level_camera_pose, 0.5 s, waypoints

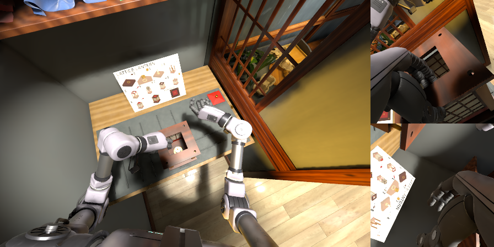R 71 526 318, -23 22 95, -97 -11 -21, 50, tips 15 14 124, 23 79 125, 5 79 125, -11 40 66, -27 38 60. L -109 607 108, 0 100 0, -92 0 -38, 41, tips 15 -19 124, 23 -75 125, 5 -75 125, -12 -43 55, -28 -40 51. Base. Camera 879, 0 93 36, 100 0 0
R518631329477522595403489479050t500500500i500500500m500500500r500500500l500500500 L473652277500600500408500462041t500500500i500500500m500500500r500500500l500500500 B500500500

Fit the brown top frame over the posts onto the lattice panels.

Rm500499500r500500499l500500499 L473654277502600500408502461026t505469491i499517496m500516495r500501501
